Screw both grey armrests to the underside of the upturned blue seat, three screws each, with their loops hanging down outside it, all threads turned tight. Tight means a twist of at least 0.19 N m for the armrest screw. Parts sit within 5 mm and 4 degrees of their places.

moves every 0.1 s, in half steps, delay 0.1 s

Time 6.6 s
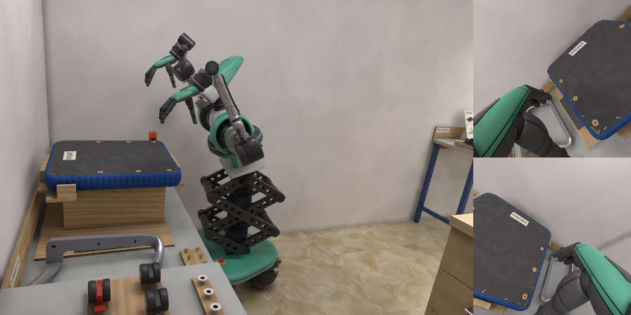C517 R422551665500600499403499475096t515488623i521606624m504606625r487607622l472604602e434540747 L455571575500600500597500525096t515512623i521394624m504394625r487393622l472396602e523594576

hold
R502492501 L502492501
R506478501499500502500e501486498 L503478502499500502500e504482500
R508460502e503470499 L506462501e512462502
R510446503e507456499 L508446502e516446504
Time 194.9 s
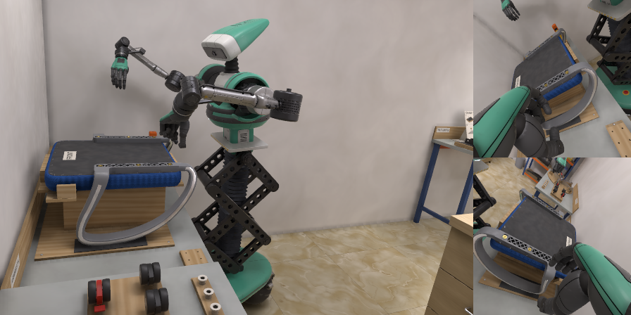C517 R366560707500600500519500402056t515512624i521582625m504582625r487583621l472584610e422555756 L463580525499600500552500414013t517473606i517434607m506457574r490459565l479461559e546541540

R499470497e497480480 L500470500e498460499
R498486499e498492483 L498486499501500498500e498470499
Re498502487
R500504500 L500504500
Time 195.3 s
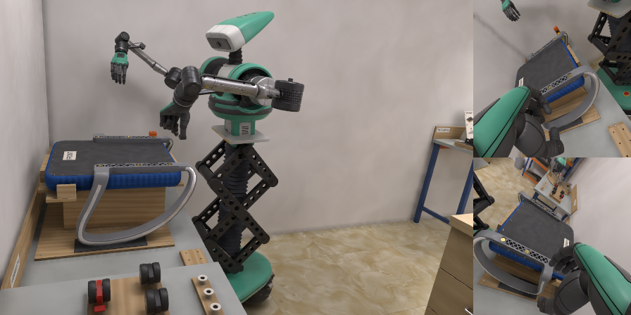C517 R365556707500600500519500402056t515512624i521582625m504582625r487583621l472584610e422553753 L463576525500600500552500414013t517473606i517434607m506457574r490459565l479461559e546534539

hold
hold
hold
L502498501 B500505500
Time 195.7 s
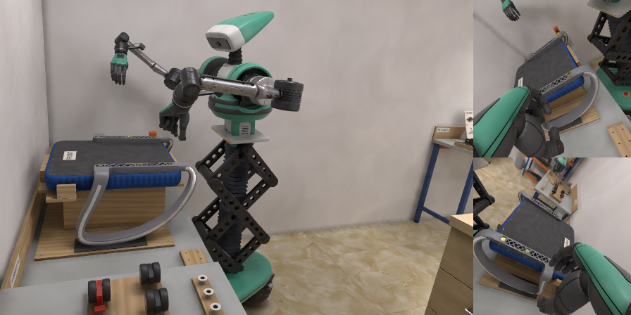C517 R365556707500600500519500402056t515512624i521582625m504582625r487583621l472584610e422554753 L463577525500600500552500414013t517473606i517434607m506457574r490459565l479461559e546535539

B499515500
B499528500
B498539500
B498546500
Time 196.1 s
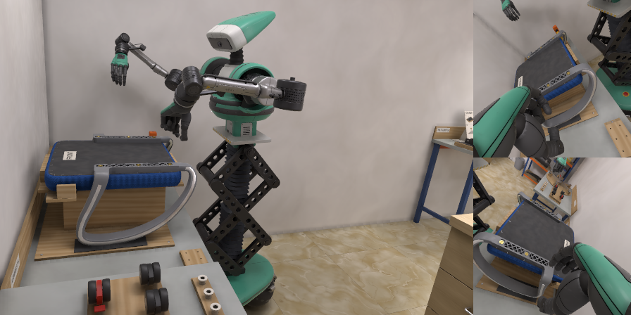C517 R369557699500600499519499402056t515512624i521582625m504582625r487583621l472584610e426554744 L466576517500600499552500414013t517473606i517434607m506457574r490459565l479461559e550535530

B497547500
B498542500
B498533500
B499521500
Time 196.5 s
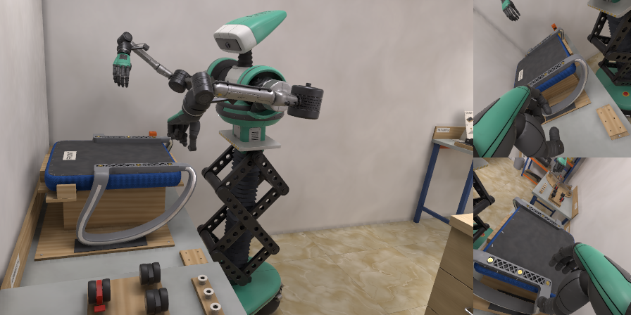C517 R377556681500600500519500402056t515512624i521582625m504582625r487583621l472584610e433554728 L475577499499600501552501415013t517473606i517434607m506457574r490459565l479461559e557535514

hold
hold
hold
hold
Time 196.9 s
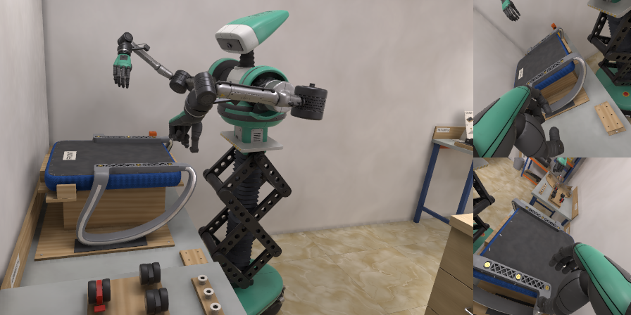C517 R377556680500600500519500402056t515512624i521582625m504582625r487583621l472584610e434554726 L475576499500600500552500414013t517473606i517434607m506457574r490459565l479461559e558535513

hold
hold
hold
hold
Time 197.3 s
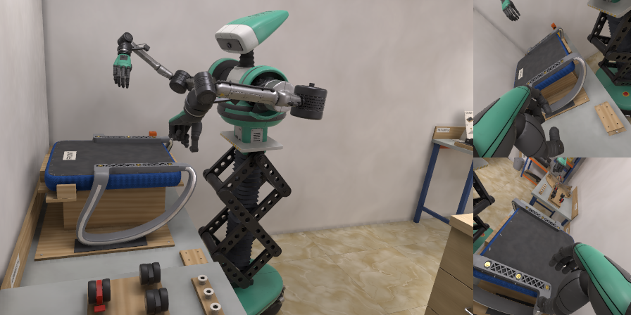C517 R377556680500600500519500402056t515512624i521582625m504582625r487583621l472584610e434554726 L475577498499600500552500415013t517473606i517434607m506457574r490459565l479461559e558535513

hold
R505508512t500496500i500504500m500504500r500504500l500504500e510496515
R511516525500498500500t500493500i500507500m500507500r500507500l500507499e524490534
R521530548500494500500e544482557
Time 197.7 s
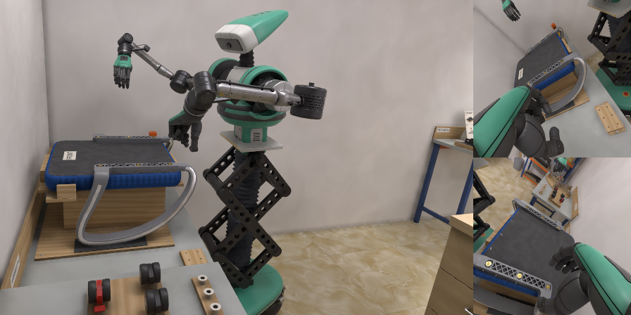C517 R378557681500600500519500402060t515510624i521584625m504584625r487585621l472588610e434553727 L475576498500600500552500414013t517473606i517434607m506457574r490459565l479461559e558535513

R530544569498492499500e557484566
R536554584498492499500
R540560589498492499500
R541560591500492500500
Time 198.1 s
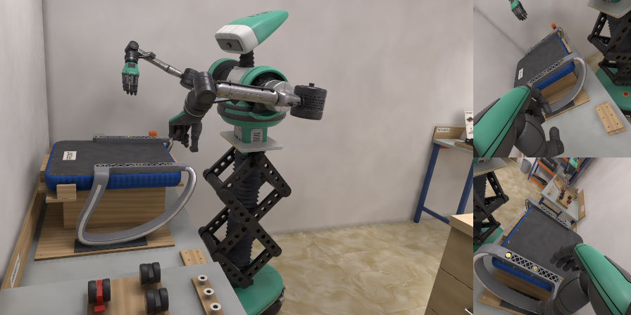C517 R385568698500600499525499403069t515505624i521589625m504589625r487590621l472591609e449549743 L475576498499600500552500414013t517473606i517434607m506457574r490459565l479461559e558535513

R541560591500492500500
R541560591500492500500
R541560591501492498500
R540562589501490498500
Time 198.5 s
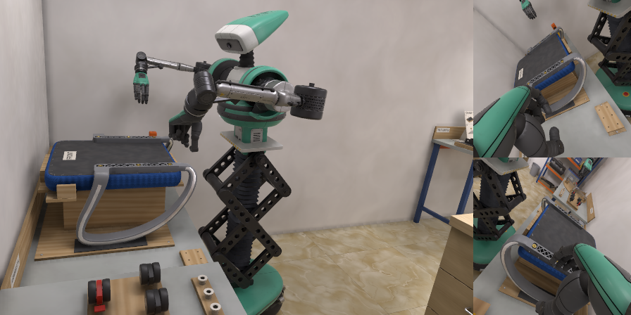C517 R393581716500600500531500405069t515505624i521589625m504589625r487590621l472591609e462535751 L475576498499600500552500415013t517473606i517434607m506457574r490459565l479461559e558535513

R536564584500492500500
R528574568500494500500
R518584554500496500500
R508598534
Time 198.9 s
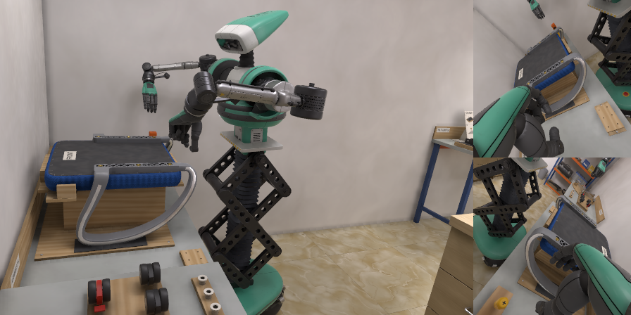C517 R398594730500600500535500406069t515505624i521589625m504589625r487590621l472591609e466530752 L475576498499600500552500415013t517473606i517434607m506457574r490459565l479461559e558535513

R499602522500498500500
R498600512
R498590508
R500570504
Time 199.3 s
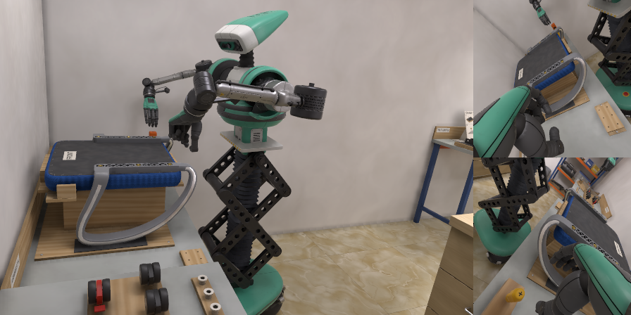C517 R398617735500600499536499407069t515505624i521589625m504589625r487590621l472591609e462540751 L475576498500600500552500414013t517473606i517434607m506457574r490459565l479461559e558535513

R499548502
R499526502
R500510500
R500502500
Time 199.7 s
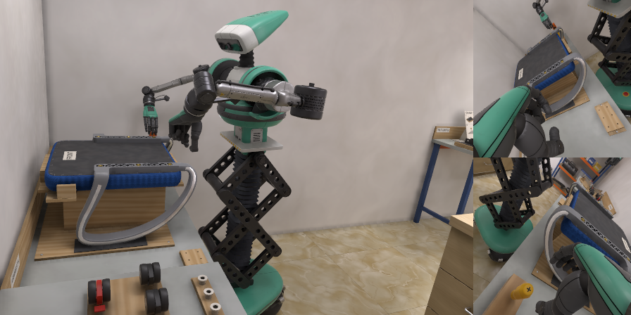C517 R398624735500600499536499407069t515505624i521589625m504589625r487590621l472591609e460544750 L475576498499600500552500414013t517473606i517434607m506457574r490459565l479461559e558535513

hold
hold
B500497500
B500487500
B500474500
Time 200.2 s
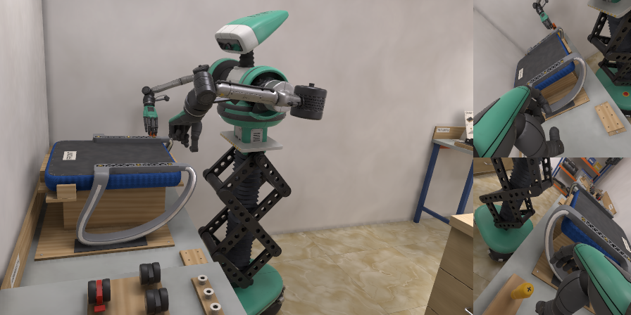C517 R397624735500600500536500407069t515505624i521589625m504589625r487590621l472591609e460544750 L475577498499600500552501414013t517473606i517434607m506457574r490459565l479461559e557535513

B500467500
B500469500
B500480500
hold
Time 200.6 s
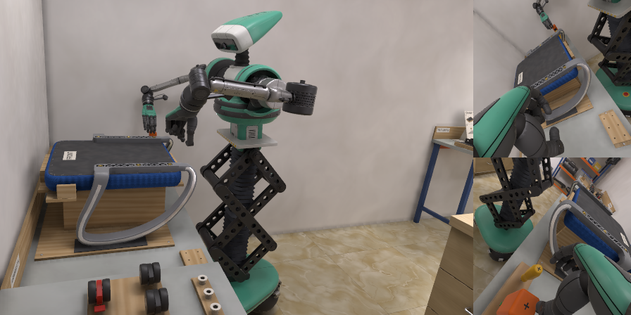C517 R392625748500600499536499407069t515505624i521589625m504589625r487590621l472591609e456544761 L470576512500600499552500414013t517473606i517434607m506457574r490459565l479461559e553535523

hold
hold
R502496497
hold
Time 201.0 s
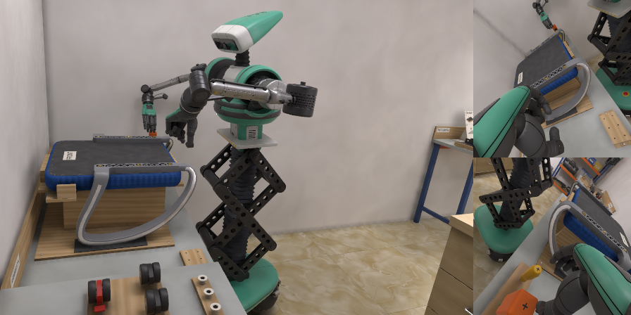C517 R393623746500600500536500407069t515505624i521589625m504589625r487590621l472591609e456544762 L471577509499600501552501415013t517473606i517434607m506457574r490459565l479461559e553535525

hold
hold
hold
hold
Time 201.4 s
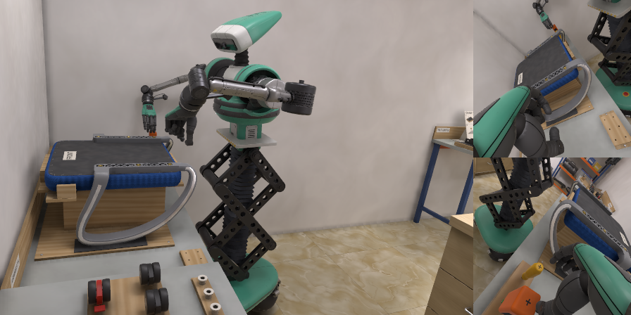C517 R393624748500600499536500407069t515505624i521589625m504589625r487590621l472591609e455544763 L470576511500600500552500414013t517473606i517434607m506457574r490459565l479461559e553535525

hold
R499500511
R499502522500502500500
R500500537500506500500
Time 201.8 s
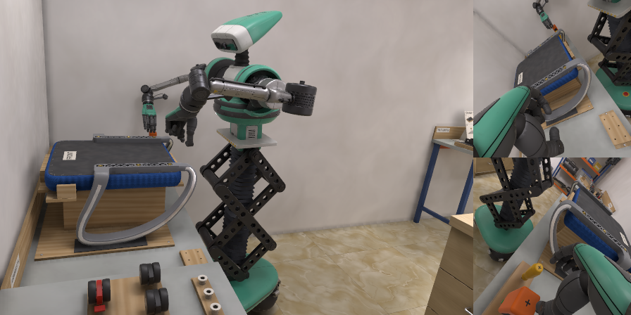C517 R393624749500600500536500407069t515505624i521589625m504589625r487590621l472591609e455544763 L470576511499600500552500415013t517473606i517434607m506457574r490459565l479461559e553535525

R502500545500508500500
R502500545
R501500535502504501500
R498502533503504499500
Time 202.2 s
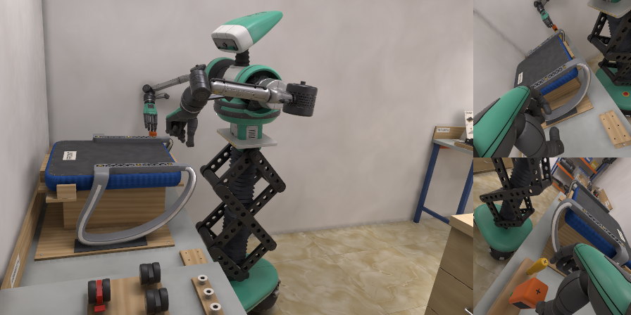C517 R393624755500600499533499406069t515505624i521589625m504589625r487590621l472591609e455545762 L471577509499600501552501415013t517473606i517434607m506457574r490459565l479461559e553535525

hold
R500506512497500501500 B500500500
hold
hold
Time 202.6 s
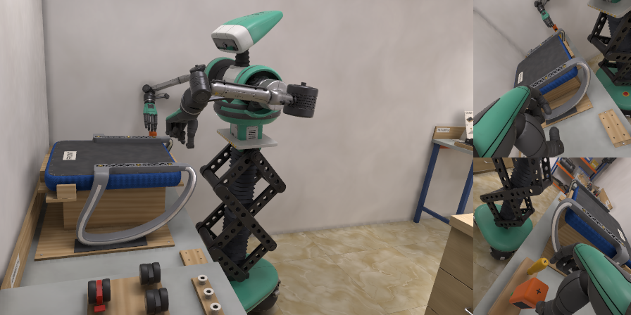C517 R393624754500600499533499406069t515505624i521589625m504589625r487590621l472591609e455545762 L471577509499600501552501415013t517473606i517434607m506457574r490459565l479461559e553535525

R499508513
R498508515501502498500
R499506506498500499500
R502506501
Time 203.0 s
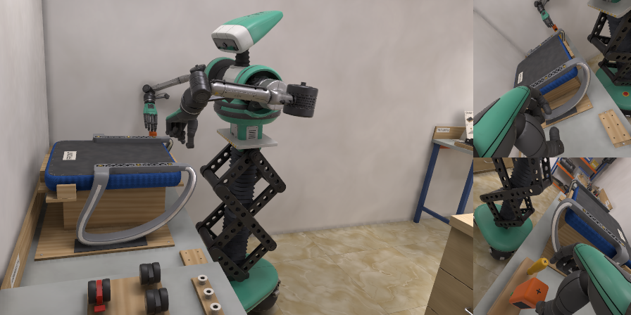C517 R393624754500600499533499406069t515505624i521589625m504589625r487590621l472591609e455545762 L471577509499600501552501415013t517473606i517434607m506457574r490459565l479461559e553535525

R505506496
R505504491
R503500490
hold
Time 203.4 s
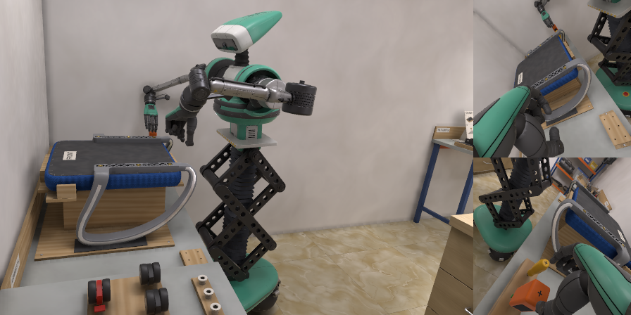C517 R394625754500600498533498406069t515505624i521589625m504589625r487590621l472591609e456544763 L470576511500600500552500415013t517473606i517434607m506457574r490459565l479461559e553535525

hold
hold
R502496497500504500500
R504490489500510500500
